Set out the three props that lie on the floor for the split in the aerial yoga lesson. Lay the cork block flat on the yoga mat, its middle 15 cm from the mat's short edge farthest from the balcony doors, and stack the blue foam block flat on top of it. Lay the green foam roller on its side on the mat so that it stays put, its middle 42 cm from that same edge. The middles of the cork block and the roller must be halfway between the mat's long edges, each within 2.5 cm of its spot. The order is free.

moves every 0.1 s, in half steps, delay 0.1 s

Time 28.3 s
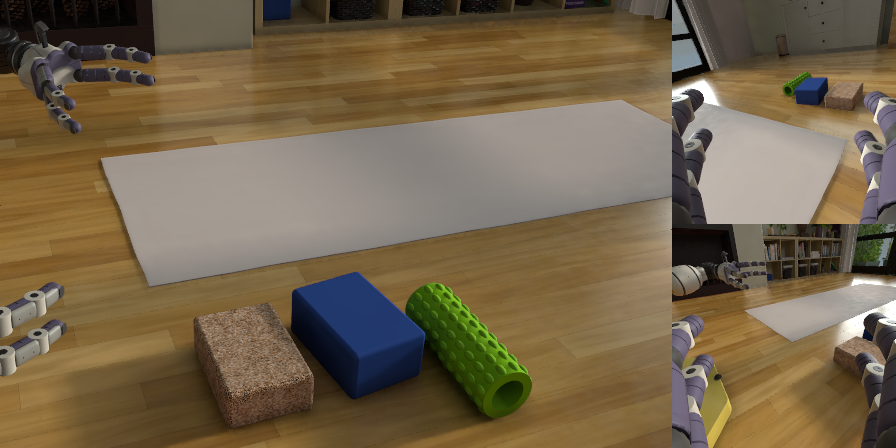C529 R384657471520507598598503479202t529383735i529616735m471616735r471384735e252667367 L382652666586507449449519416202t529617735i529383734m471383734r471617734e235661618

hold
R498508500e502494476 L500508500e494498504
R498524500500500502500e507492442 L498524500500500502500e484502510
R498540500e511498426 L496538500e482510510
R500542498e513506434 L498540500e486518508
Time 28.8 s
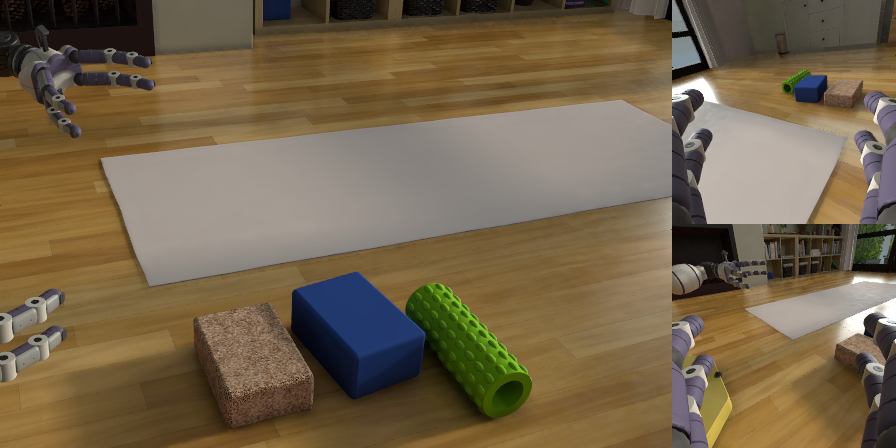C529 R384659471520508598598503479202t529383735i529616735m471616735r471384735e253666361 L382655666586508449449518416202t529617735i529383734m471383734r471617734e234661619

R500530498e515504446 L502530500e492520506
R502512498500500498500e515496454 L504514500500500498500e498512504
R502498500e510490472 L502500500e500502500
Re504492490 Le500498500
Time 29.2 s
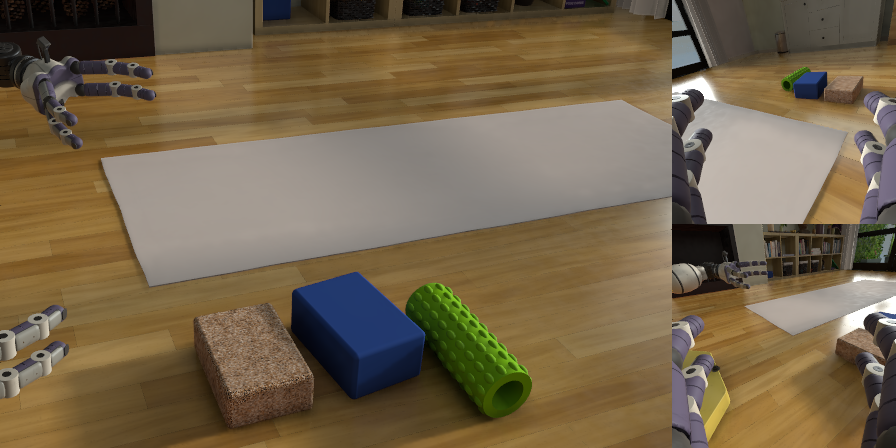C529 R384665471520507598598503480202t529383735i529616735m471616735r471384735e256666349 L382661666586507449449519416202t529617735i529383734m471383734r471617734e232665621

hold
L500502500
Lt500497500i500503500m500503500r500497500
L506502490t500488500i500512500m500512500r500488500
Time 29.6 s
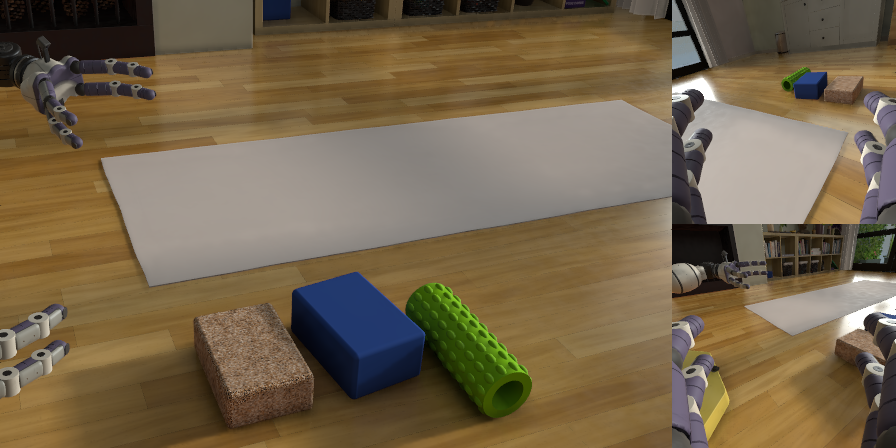C529 R384666471520507598598503479202t529383735i529616735m471616735r471384735e256665348 L382661666586507449449519416202t529617735i529383734m471383734r471617734e232664621

L514504478502502502500t500488500i500512500m500512500r500488500
L528504458504504506500t500490500i500511500m500511500r500489500
L539504438508506510500t500494500i500511500m500511500r500489500
L549502423510508512500t500495500i500511500m500511500r500489500
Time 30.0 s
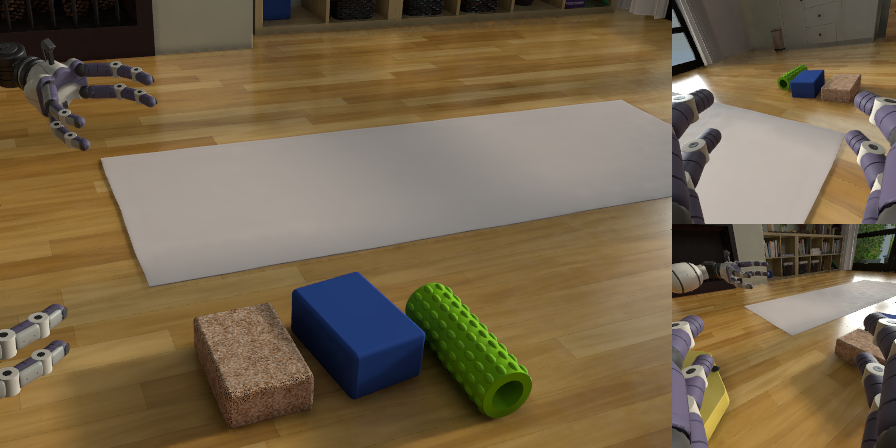C529 R384666471520507598598503479202t529383735i529616735m471616735r471384735e256665348 L387662659584511448446519418180t529603735i529397735m471397735r471602735e232665621

L555502413510508512500t500495500i500504500m500504500r500496500
L559502409510508512500t500493500i500504500m500504500r500496500
L563500405512510514500t500502500
L563498405512510514500t500496501i500515501m500515501r500485501
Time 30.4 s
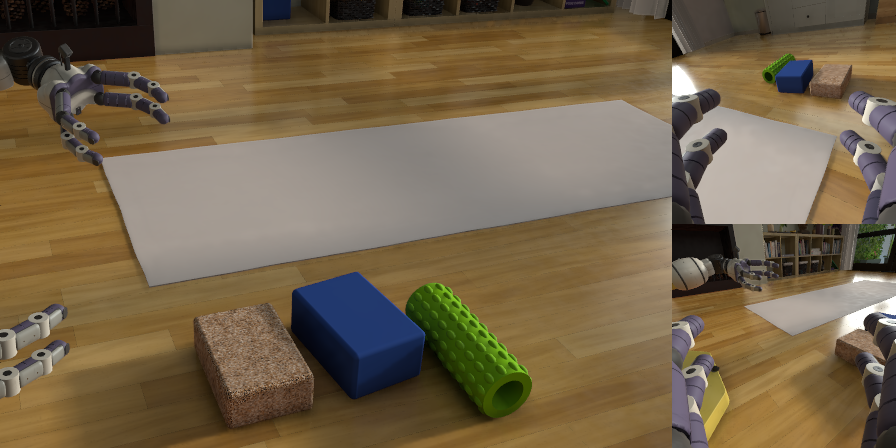C529 R384666471520507598598503480202t529383735i529616735m471616735r471384735e256665348 L399663640580522444440519423164t529595735i529405735m471405735r471594735e233664624

L559498407510508514500t500497500i500502500m500502500r500498500
L559500407510508512500t500497500i500501500m500501500r500499500e543510550
L559502405512510512500t500498499i500494499m500494499r500506499e559516555
L559504407510510512500e571518559
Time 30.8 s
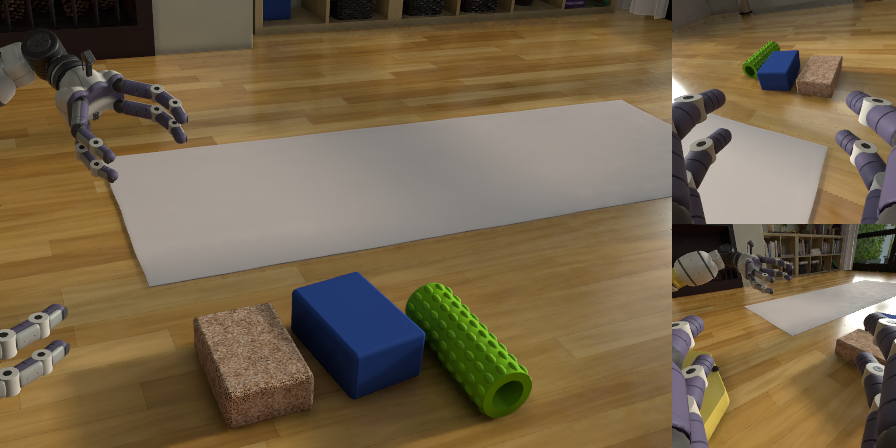C529 R384666471520507598598503480202t529383735i529616735m471616735r471384735e257665348 L412664619573535441433519428157t529594735i529411735m471411735r471589735e240665635

L561504405510510514500e587522561
L561508409512510514500e599524557
L561508407512510512500e611526549
L563510405510510514500e626528543
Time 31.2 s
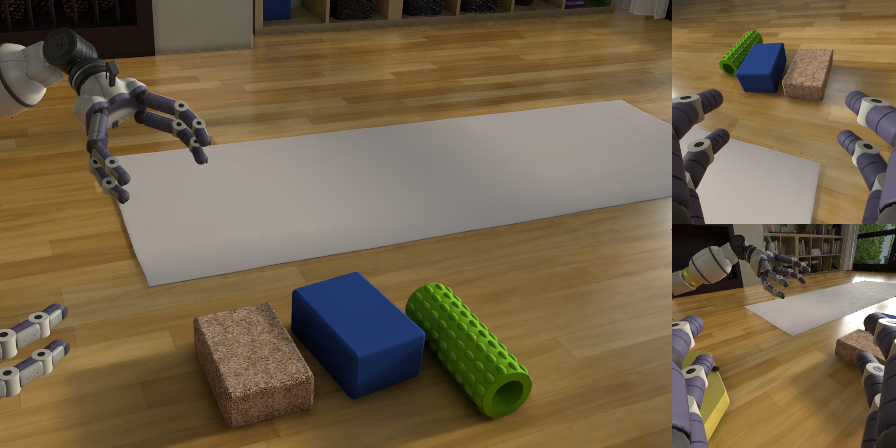C529 R384666471520507598598503480202t529383735i529616735m471616735r471384735e257665348 L425666599565546439426517435158t529592735i529408734m471408734r471592734e258670647

L561512407510510514500e636528532
L561512407510510512500e642526522
L559514409510510512500e640524508
L561514409510510512500e646520494
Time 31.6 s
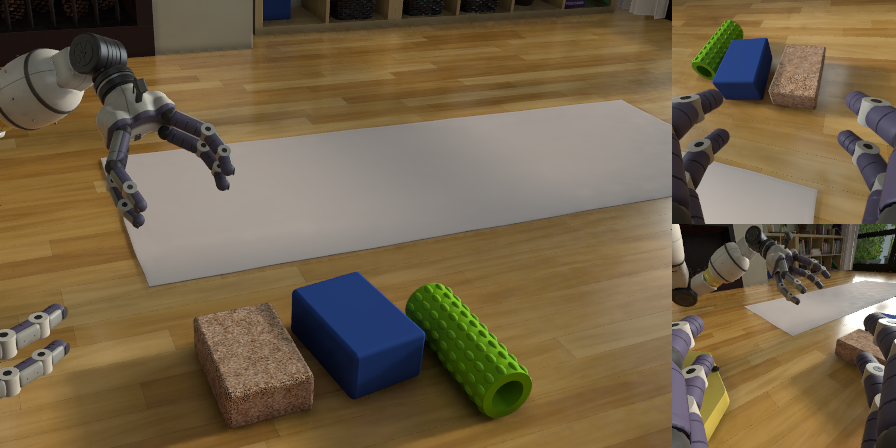C529 R384666471520507598598503480202t529383735i529616735m471616735r471384735e257666348 L438670578556557439421514441158t529592735i529408734m471408734r471592734e286676654

L563514407510510514500e648516482
L561518409510510514500e644512470
L561518407510510512500
L563522405510510512500
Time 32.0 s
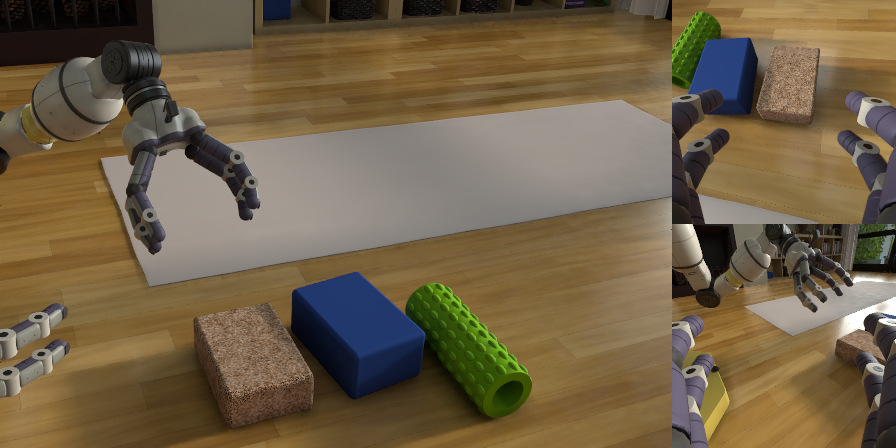C529 R384666471520507598598503480202t529383735i529616735m471616735r471384735e257665348 L451674558545566440415511448158t529592735i529408734m471408734r471592734e317680650

L561522407510508512500
L561522409510508512500
L561524409510508512500
L559528411510508512500
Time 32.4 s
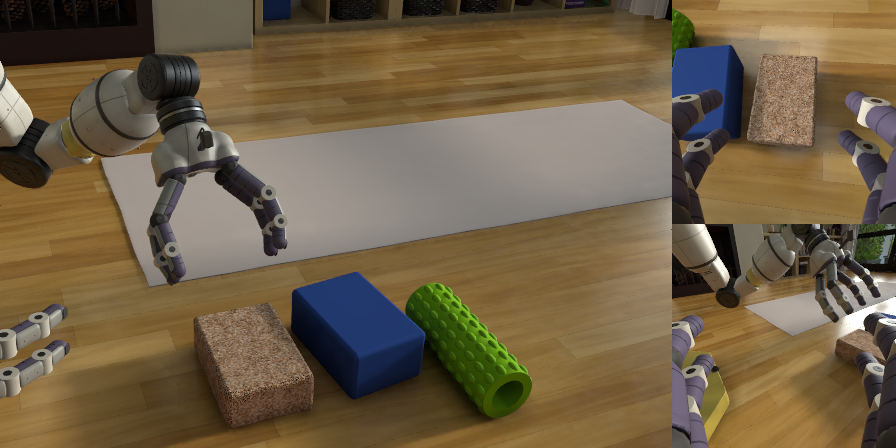C529 R384666471520507598598503480202t529383735i529616735m471616735r471384735e257665348 L463679538534575443411506454158t529592735i529408734m471408734r471592734e345680638

L555530417508508510500
L547532427506506508500
L537530446506504506500
L524528464
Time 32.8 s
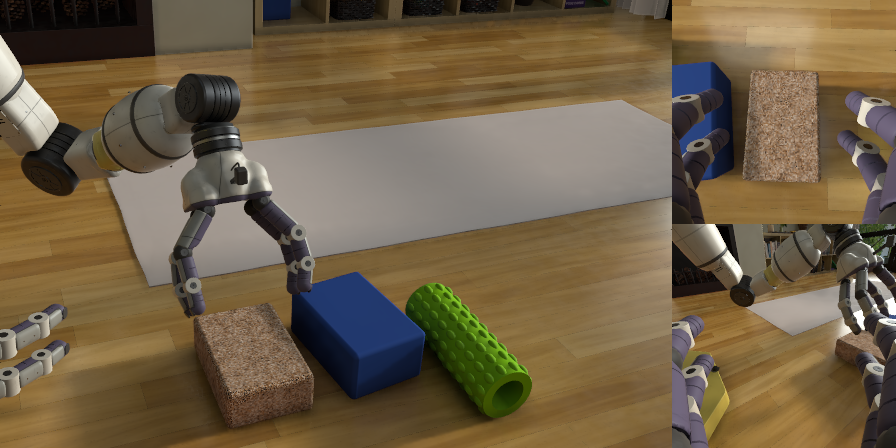C529 R384666471520507598598503480202t529383735i529616735m471616735r471384735e256665348 L474686522524581446408501460158t529592735i529408734m471408734r471592734e365676624

L512524480502500500500
L504518492
L502506498
hold
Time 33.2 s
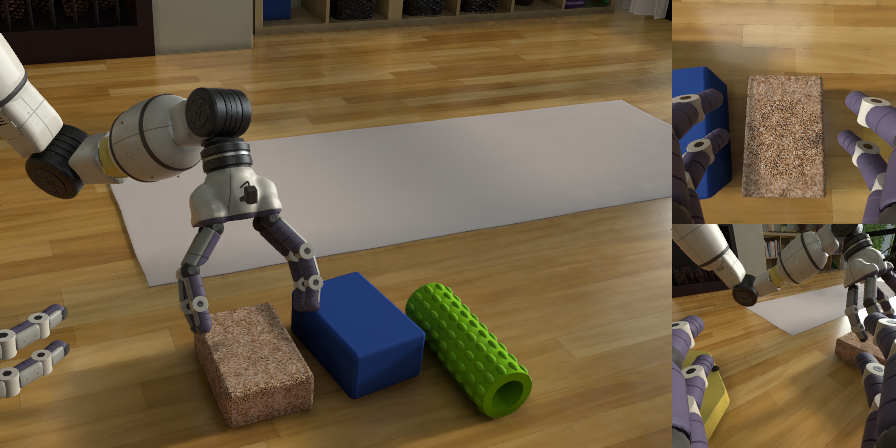C529 R384666471520507598598503479202t529383735i529616735m471616735r471384735e256665348 L476691518523582448408500461158t529592735i529408734m471408734r471592734e369675619

hold
L500512496
L502528492
L502548490
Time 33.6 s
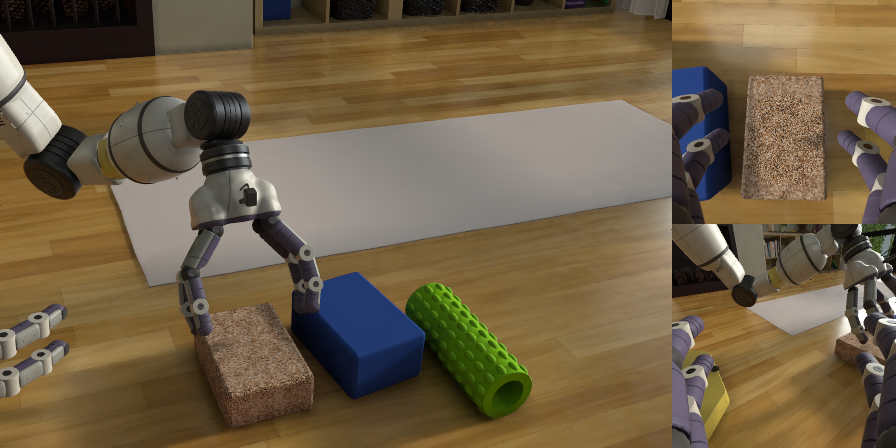C529 R384666471520507598598503479202t529383735i529616735m471616735r471384735e256665348 L476692517523582447408501460158t529592735i529408734m471408734r471592734e368676619

L500562490
L498572492498500500500
L498574496
L500568500
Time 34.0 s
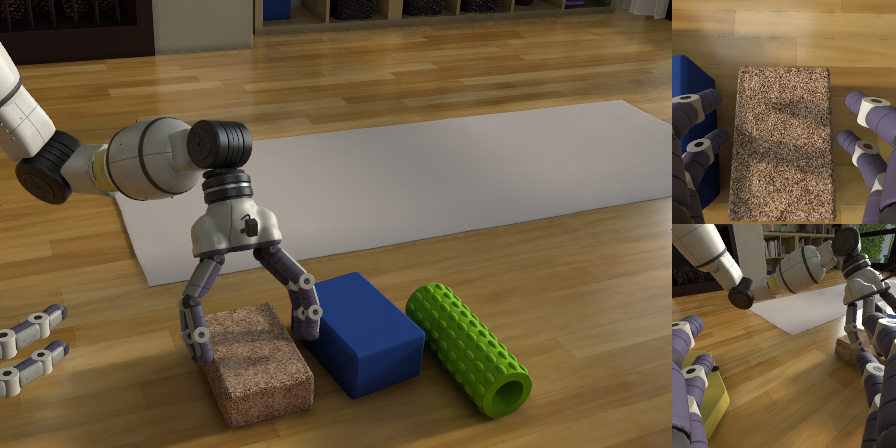C529 R384666471520507598598503479202t529383735i529616735m471616735r471384735e256665348 L477706515522582447408500461158t529592735i529408734m471408734r471592734e364678618

L500554500
L500536502
L500524502
hold
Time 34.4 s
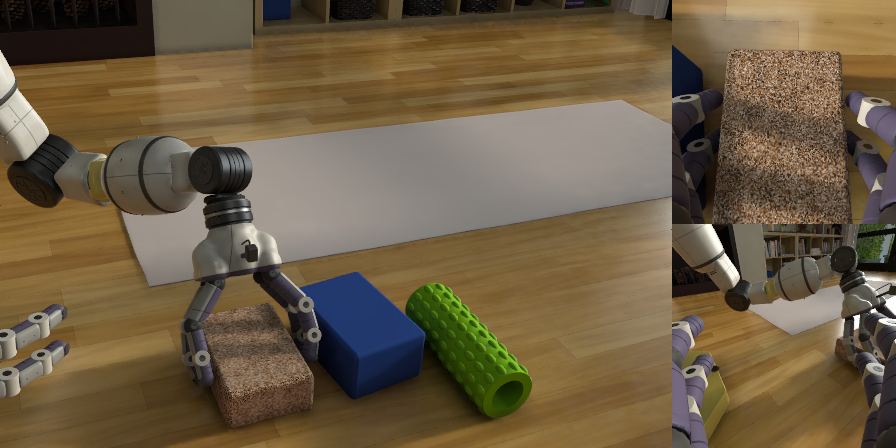C529 R384666471520507598598503479202t529383735i529616735m471616735r471384735e257665347 L477716515523581447408500461158t529592735i529408734m471408734r471592734e360680618

hold
hold
hold
Lt500492500i500505500m500505500r500495500
hold
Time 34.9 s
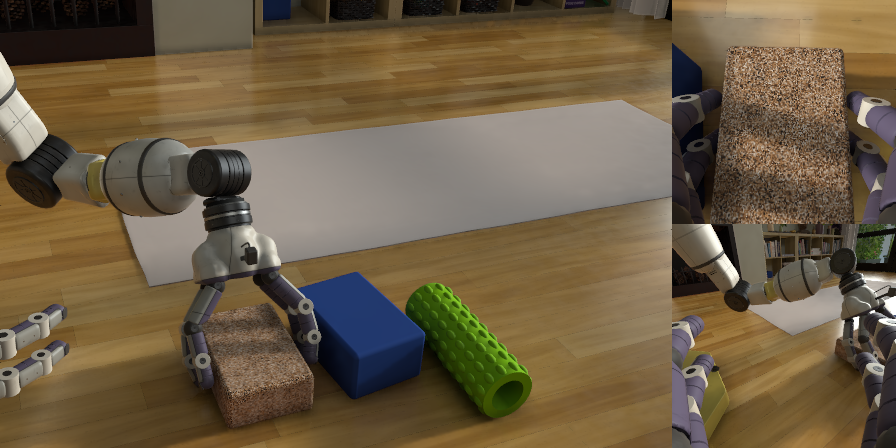C529 R384666471520507598598503479202t529383735i529616735m471616735r471384735e256665348 L477717516523582447408500461158t529592735i529408734m471408734r471592734e359680618

Lt500494500i500505500m500505500r500495500
Lt500503500i500506500m500506500r500495500
L500500500t500504500r500495500
Lt500502500i500501500m500501500r500499500
Lt500490501i500516501m500516501r500484501
Lt500478501i500532500m500532500r500468500
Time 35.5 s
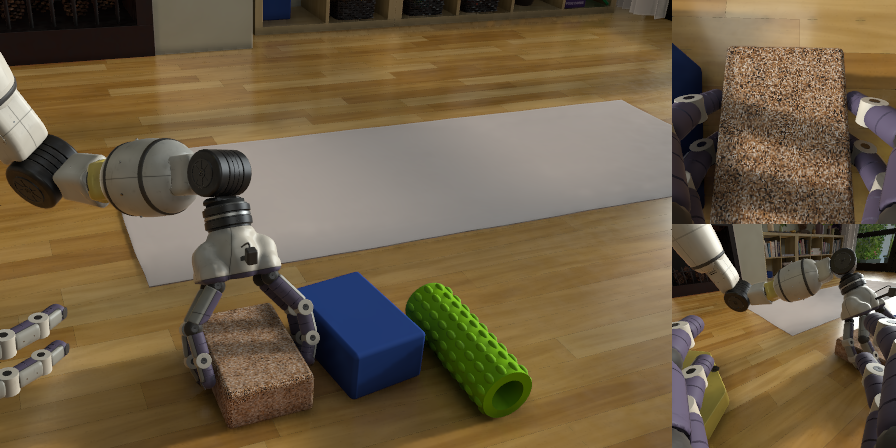C529 R384666471520507598598503479202t529383735i529616735m471616735r471384735e256665348 L477717516523582447408500461150t529589735i529414734m471414734r471586734e359680618

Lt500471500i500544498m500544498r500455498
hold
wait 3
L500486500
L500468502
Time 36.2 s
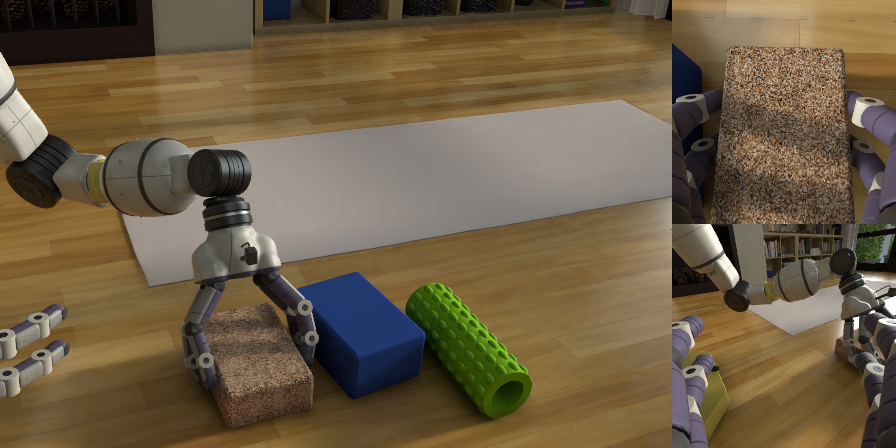C529 R384666471520507598598503479202t529383735i529616735m471616735r471384735e256665348 L477717516523581447408500461143t529585735i529416735m471416734r471585734e359680618

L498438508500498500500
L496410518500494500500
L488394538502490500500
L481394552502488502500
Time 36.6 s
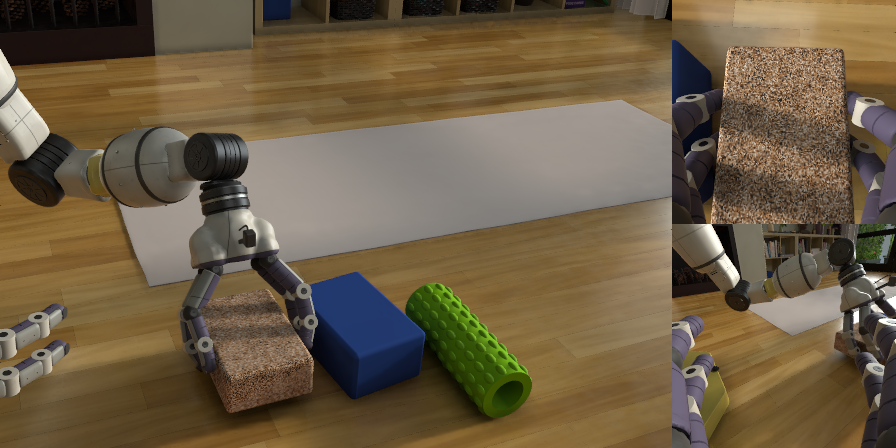C529 R384665471520507598598503479202t529383735i529616735m471616735r471384735e256665348 L476707517525581447409500458143t529585735i529416735m471416735r471585735e360680619

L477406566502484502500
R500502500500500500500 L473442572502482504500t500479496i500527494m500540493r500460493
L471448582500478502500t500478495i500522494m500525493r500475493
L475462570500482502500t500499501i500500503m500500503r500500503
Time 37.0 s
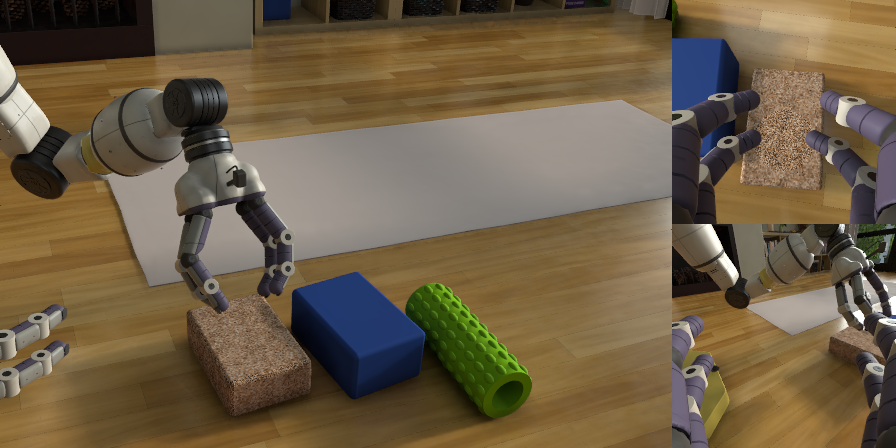C529 R384666470520507598598503479202t529383735i529616735m471616735r471384735e256665348 L471687531532581451415501447071t529556734i529460732m471459732r471540732e358679626

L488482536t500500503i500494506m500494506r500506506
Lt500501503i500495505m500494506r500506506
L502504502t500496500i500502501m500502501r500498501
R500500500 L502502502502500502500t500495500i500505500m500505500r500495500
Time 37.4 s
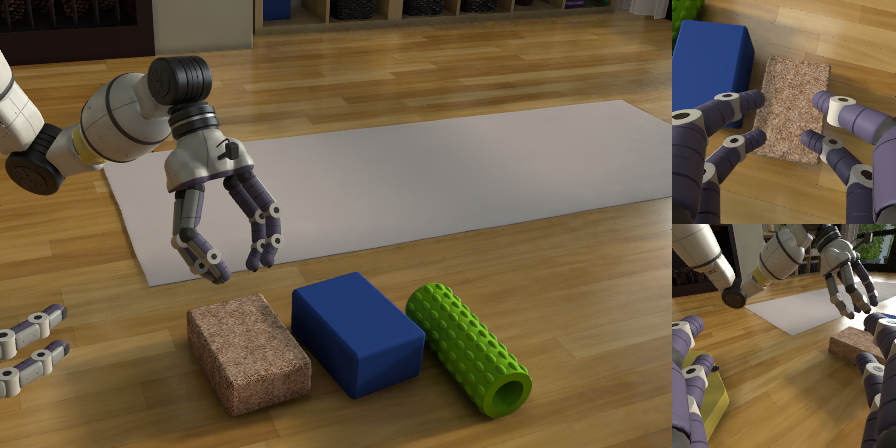C529 R384666471520507598598503479202t529383735i529616735m471616735r471384735e256665348 L468682540535581453420500440059t529547735i529463735m471463735r471537735e354679630

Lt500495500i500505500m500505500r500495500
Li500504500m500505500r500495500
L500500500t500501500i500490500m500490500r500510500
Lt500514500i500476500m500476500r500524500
